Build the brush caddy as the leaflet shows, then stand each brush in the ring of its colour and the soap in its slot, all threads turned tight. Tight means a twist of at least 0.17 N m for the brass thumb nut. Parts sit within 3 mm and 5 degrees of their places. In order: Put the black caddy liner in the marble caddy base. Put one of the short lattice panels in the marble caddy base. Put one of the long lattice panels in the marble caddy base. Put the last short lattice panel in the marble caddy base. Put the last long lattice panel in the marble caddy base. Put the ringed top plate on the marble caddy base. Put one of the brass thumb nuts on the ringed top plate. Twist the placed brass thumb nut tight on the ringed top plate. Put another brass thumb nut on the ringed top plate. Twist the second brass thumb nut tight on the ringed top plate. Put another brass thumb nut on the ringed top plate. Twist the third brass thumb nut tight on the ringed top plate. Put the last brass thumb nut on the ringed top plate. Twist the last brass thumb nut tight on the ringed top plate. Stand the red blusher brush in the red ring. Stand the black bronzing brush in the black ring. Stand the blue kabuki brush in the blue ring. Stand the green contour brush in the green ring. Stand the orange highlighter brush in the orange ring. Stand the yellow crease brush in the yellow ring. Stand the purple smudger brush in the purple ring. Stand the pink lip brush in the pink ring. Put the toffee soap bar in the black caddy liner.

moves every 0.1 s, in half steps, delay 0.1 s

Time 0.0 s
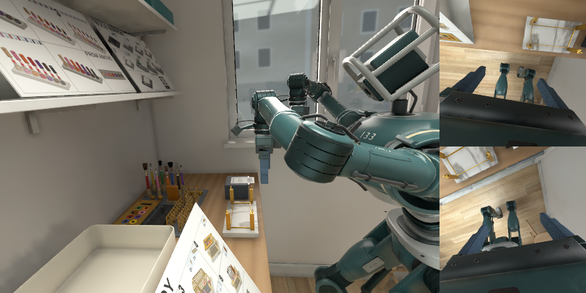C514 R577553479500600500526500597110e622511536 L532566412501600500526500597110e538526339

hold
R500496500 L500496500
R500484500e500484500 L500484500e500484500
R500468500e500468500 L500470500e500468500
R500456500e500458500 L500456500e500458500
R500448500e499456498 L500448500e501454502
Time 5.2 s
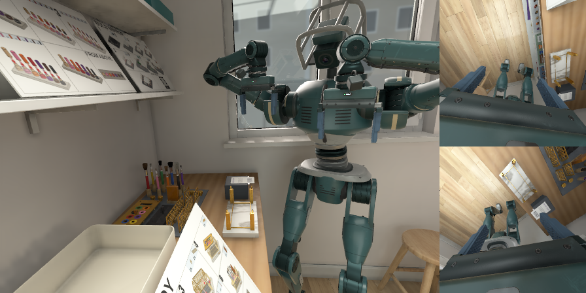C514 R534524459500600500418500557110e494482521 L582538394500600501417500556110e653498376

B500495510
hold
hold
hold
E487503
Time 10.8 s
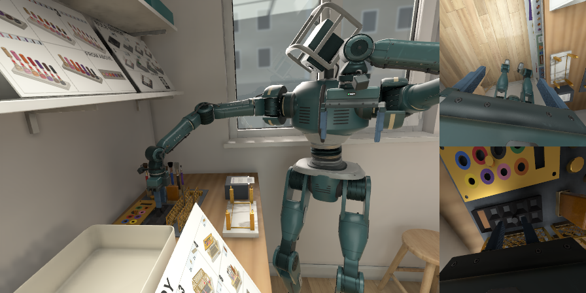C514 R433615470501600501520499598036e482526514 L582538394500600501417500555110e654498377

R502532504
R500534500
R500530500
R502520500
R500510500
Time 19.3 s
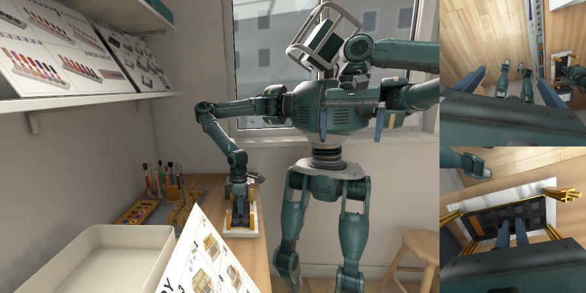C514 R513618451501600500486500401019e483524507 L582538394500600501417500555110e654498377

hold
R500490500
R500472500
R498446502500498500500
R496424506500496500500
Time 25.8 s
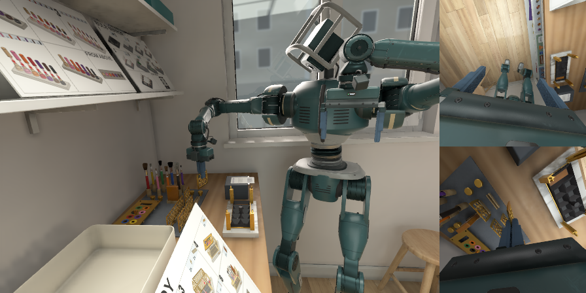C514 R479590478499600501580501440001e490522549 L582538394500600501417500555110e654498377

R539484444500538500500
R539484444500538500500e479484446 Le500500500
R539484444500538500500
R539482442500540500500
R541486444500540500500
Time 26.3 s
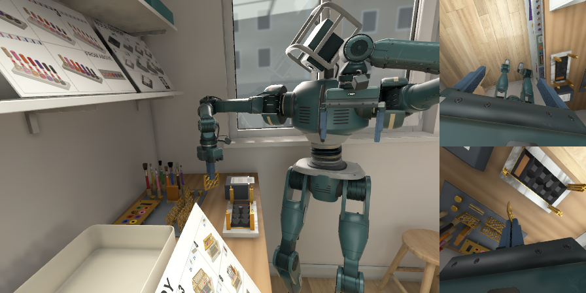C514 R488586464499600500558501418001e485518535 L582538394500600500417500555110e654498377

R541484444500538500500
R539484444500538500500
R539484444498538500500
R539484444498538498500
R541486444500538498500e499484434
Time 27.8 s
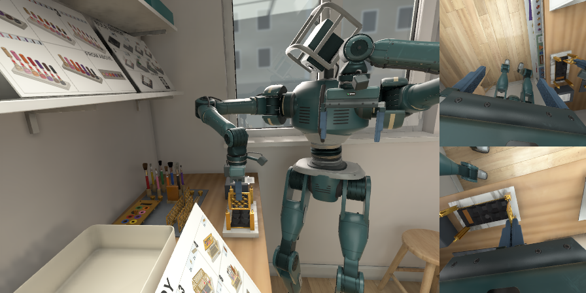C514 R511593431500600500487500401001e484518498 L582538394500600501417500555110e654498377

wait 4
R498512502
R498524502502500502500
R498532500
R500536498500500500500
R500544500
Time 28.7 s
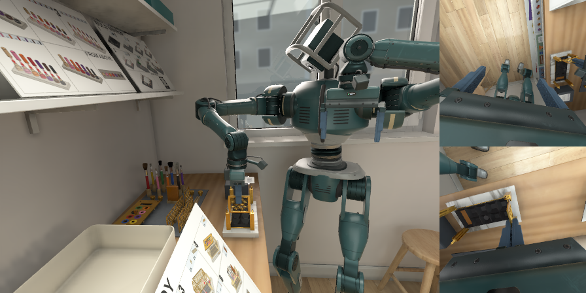C514 R510598431499600501487501401001e484521496 L582538394500600501417500555110e654498377

R500552502
R500554500
R500548500
R500536500e504508488
R502524500e502504494
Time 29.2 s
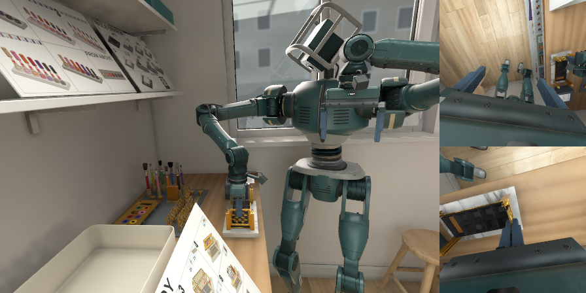C514 R510611432500600501486501401001e485526494 L582538394500600501417500555110e654498377

R500512500
hold
hold
R500504500500500500517
hold
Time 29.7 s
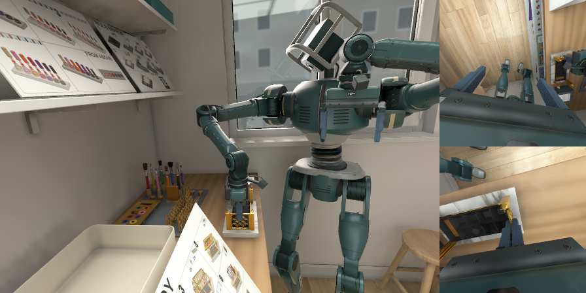C514 R511613432500600500487500401001e485527494 L582538394500600501417500555110e654498377

hold
hold
hold
R500498500
R498488500
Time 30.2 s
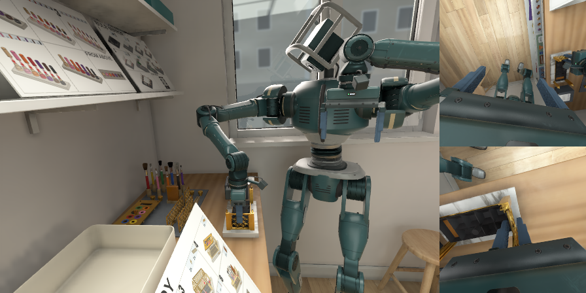C514 R511614432500600500487500401018e485527493 L582538394500600501417500555110e654498377

R498472500
R498448500
R496424502500496500500
R486416508500488500500
R470428518500474500500
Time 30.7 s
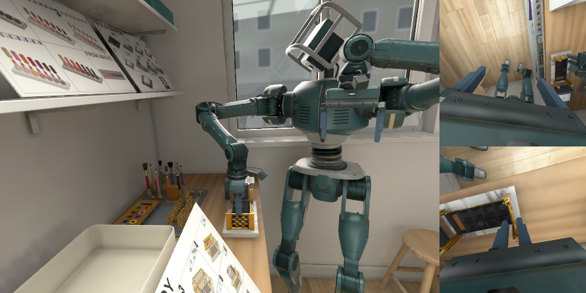C514 R510601432500600500489500401018e484521498 L582538394500600501417500555110e654498377

R458450522502466500500
R454470525502462500500
R454486525500462500500
R454500525500462500500
R454510525500462500503e498498528
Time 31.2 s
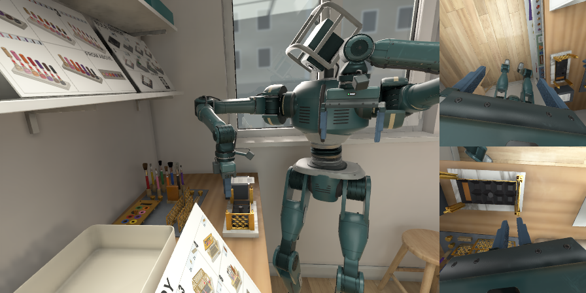C514 R498591439500600500524500403018e483518509 L582538394500600501417500555110e654498377

R452516525500460500500
R452516525500460500500
R454518527500462500500
R454518525500462500500
R454518525500462500500
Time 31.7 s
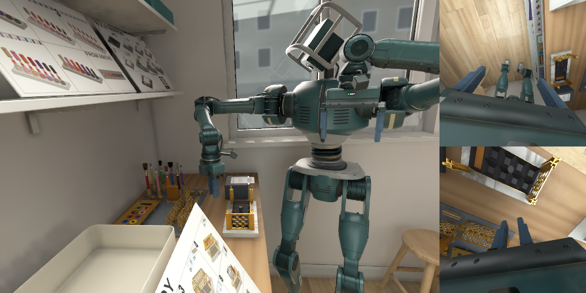C514 R486595445500600500553500415021e482519516 L582538394500600501417500555110e654498377

R454516525500462502500
R452516527500460502503
R452518525500460500500
R454518525500462500500
R454516525500462500500
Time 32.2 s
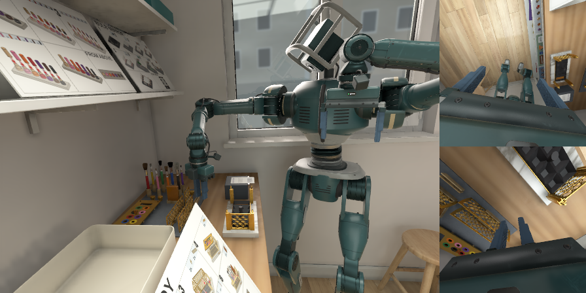C514 R473600453500600501582500442024e483521522 L582538394500600501417500555110e654498377

R454516525500462500500
R454518525500462500500
R454522525500462500500
R460524522500466500500
R468528518500472500500e500502500
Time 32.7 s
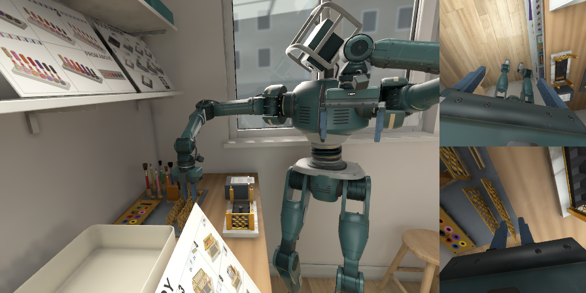C514 R462605459500600501595500470024e483523524 L582538394500600501417500555110e654498377

R480522510500482500500
R492510502
R498502500
hold
R500500500
R502512500
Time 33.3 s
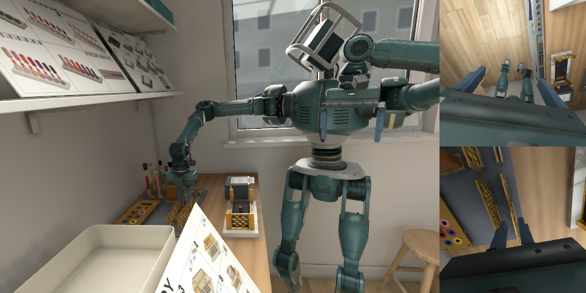C514 R459609461501600501598500481024e483524524 L582538394500600501417500555110e654498377

R502530500
R500542500
R500540500
R500526500
R500512500
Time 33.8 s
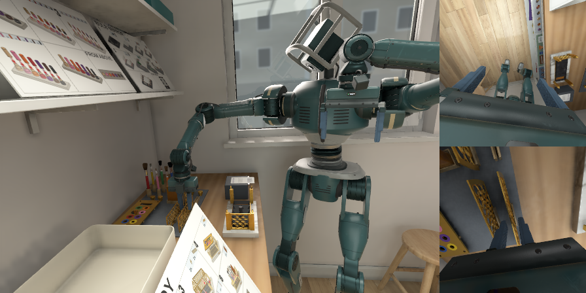C514 R459617461501600501598500481024e483527521 L582538394500600501417500555110e654498377

hold
hold
R500498500500500502476
hold
hold
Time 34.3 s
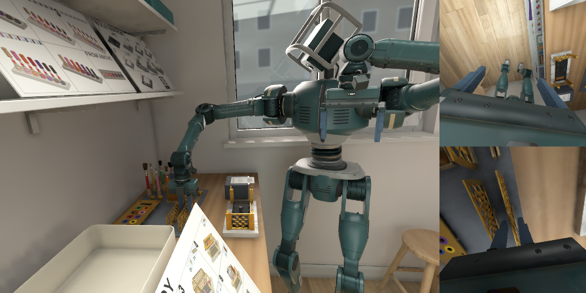C514 R459617461500600501598501481009e483527521 L582538394500600501417500555110e654498377

hold
hold
hold
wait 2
R500484500
R500466500
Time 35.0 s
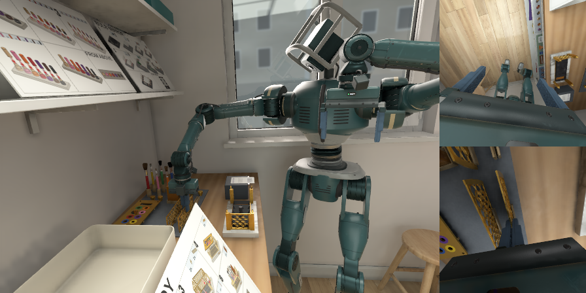C514 R459617461500600501598500481002e483526521 L582538394500600501417500555110e654498377

R504444498
R512428498
R536424498
R562432495500498500500
R584444493
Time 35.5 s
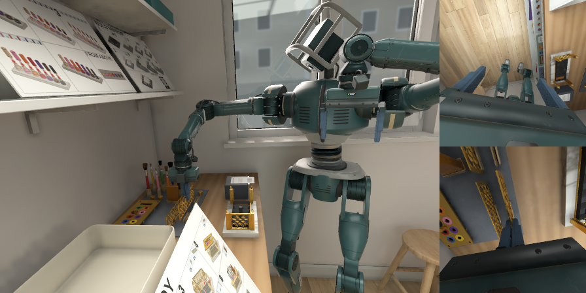C514 R464601460499600501598501481002e483521528 L582538394500600501417500555110e654498377

R592456493500498498500
R596462493500498498500e502486506
R598462493e500486500
R598462493500496500500e500486488
R598462491
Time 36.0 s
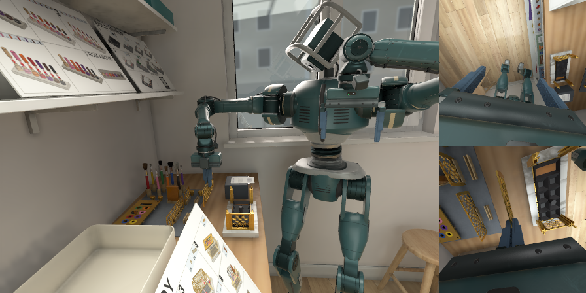C514 R491588458499600500599501483002e484518530 L582538394501600501417500555110e654498377

R598462491
R598464493502498498500
R598478493502496498500
R596498493
R580532493500498500500e497500442
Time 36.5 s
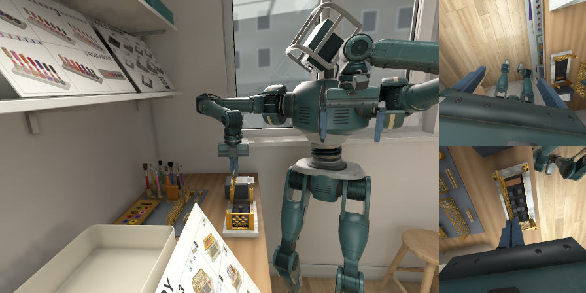C514 R514581455499600500599501485002e483515519 L582538394500600501417500555110e654498377

R558556495
R532556498
R512542500
R500522500
hold
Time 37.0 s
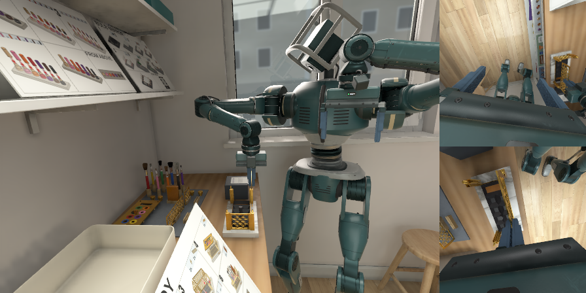C514 R525593454499600500599501486002e482519511 L582538394500600501417500555110e654498377

R500500500
hold
R500502500
R500512500
R500524500
R500532500
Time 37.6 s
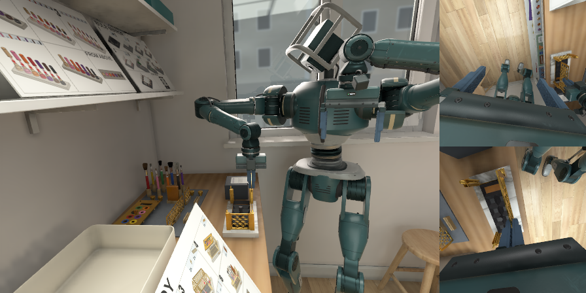C514 R525595454499600500599501486002e482520511 L582538394500600501417500555110e654498377

R500534500498498500500
R500544500
R500552500500500500500
R500552500e502520486
R500546500e502514486
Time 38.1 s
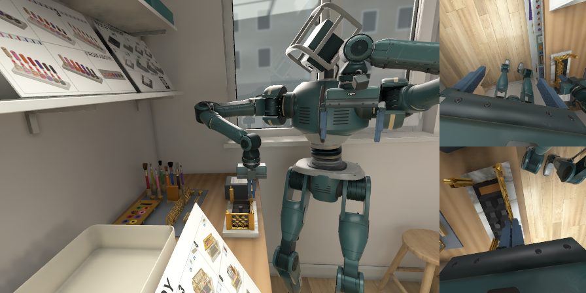C514 R525607454499600500599501487002e483525508 L582538394500600501417500555110e654498377

R500534500
R500524502
R500510500
R500504500
hold
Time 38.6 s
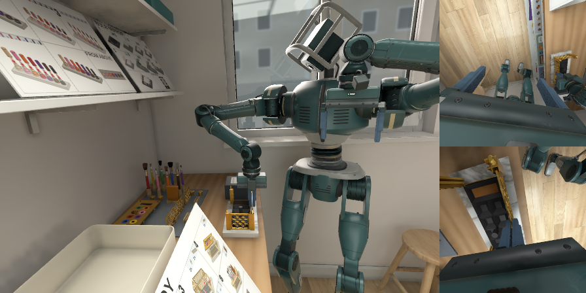C514 R525613454499600500599501487002e483527507 L582538394500600501417500555110e654498377

hold
R500504500500500500517
hold
hold
hold
hold
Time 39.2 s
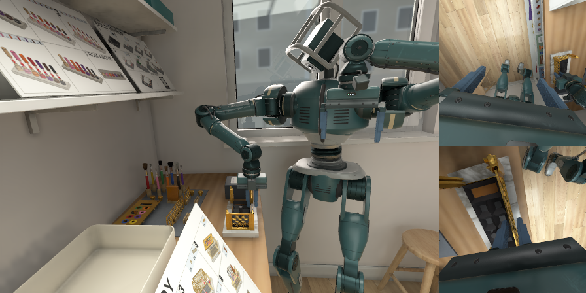C514 R525613454499600500599501487019e483528507 L582538394500600501417500555110e654498377

hold
R500490500
R500474500
R498452500
R498430502
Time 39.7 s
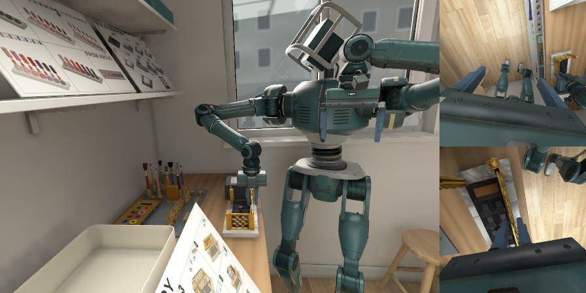C514 R525608454499600500599501487019e483525508 L582538394500600501417500555110e654498377

R484420510502500498500
R462420522506500498500
R440438537508502498500
R423470549512502498500e507486576
R413496553514502498500e509496574
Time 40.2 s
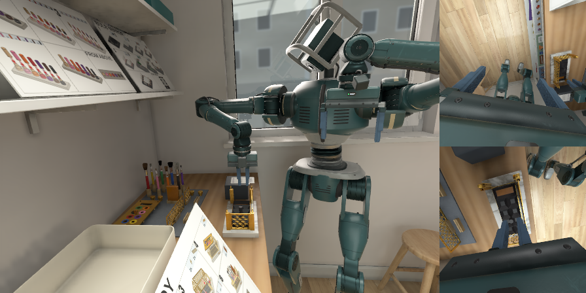C514 R513591462501600505599500486019e483519524 L582538394500600501417500555110e654498377

R409508555514502500500e511506566
R411512555512502500503e513510558
R411512555512502498500e515506546
R411512555514502498503e510504536
R409512555514502500500
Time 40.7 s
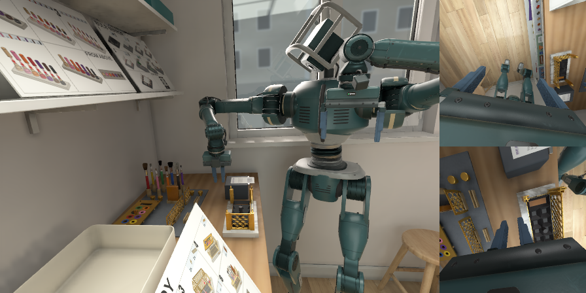C514 R490594477503598517599500484023e486520539 L582538394500600501417500555110e654498377

R409512555514502500500
R409512555512502500500
R411512555512502500500
R411514555514502498500
R417524549512502498500
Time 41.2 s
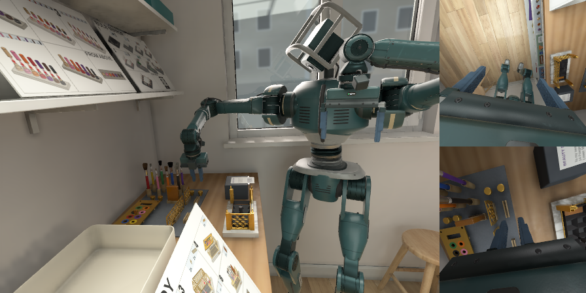C514 R466597493506596529598500482023e487521542 L582538394500600501417500555110e654498377

R430542541510502500500
R452552529
R474548514504500500500e492502478
R492532504
R498512500
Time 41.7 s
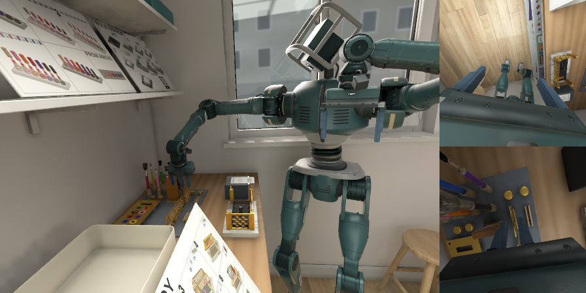C514 R455608499507594534598499481023e485523537 L582538394500600501417500555110e654498377

hold
R500500500
hold
R500512500
R502530500500502502500
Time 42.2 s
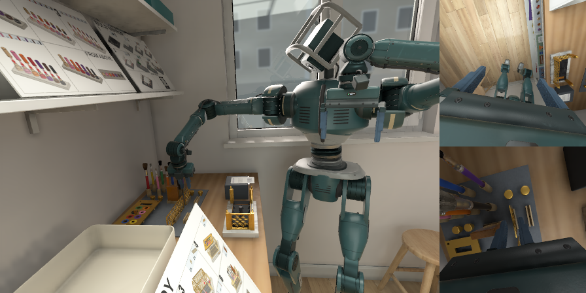C514 R455609499507594534598499481023e485523536 L582538394500600501417500555110e654498377

R502542500
R500538498500500500500
R500526500
R500512500
hold
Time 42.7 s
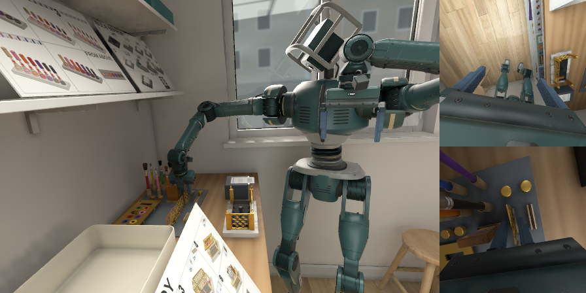C514 R455617499507594534598500480023e485525533 L582538394500600501417500555110e654498377

hold
R500500500500500500477
hold
hold
hold
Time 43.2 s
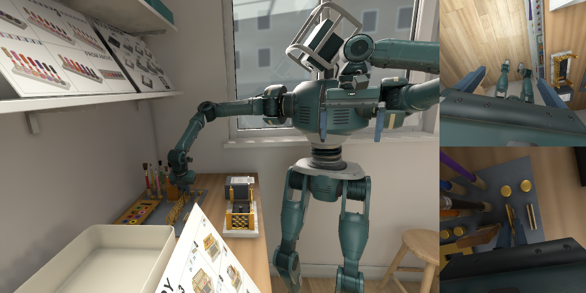C514 R455617499507594534598500480002e485525533 L582538394500600501417500555110e654498377

hold
hold
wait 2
R500482500
R502462500
R506440498500504500500
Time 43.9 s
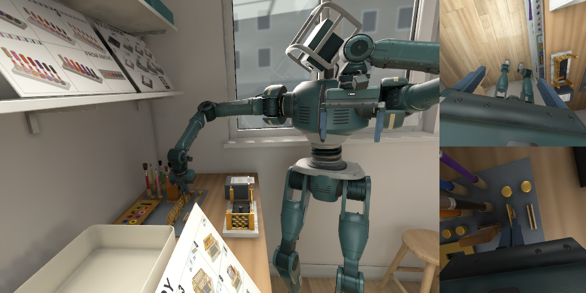C514 R455613499507594534598500480001e485524535 L582538394500600501417500555110e654498377

R512428498500508500500
R528430492500520500500
R544444490500530500500
R552458487502536500500
R556470487502538498500
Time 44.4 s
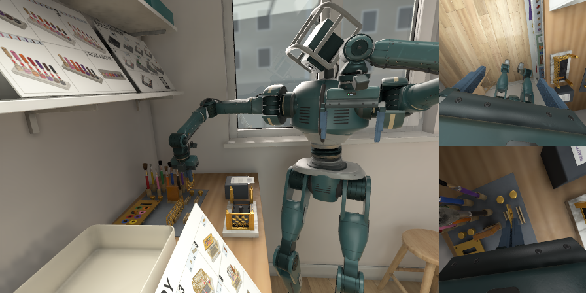C514 R464598497513594532592501461001e487522542 L582538394500600501417500555110e654498377

R556476485500536498500
R554478485500536500500
R554476485500538500500
R554476485500538498500
R554476485500538498500
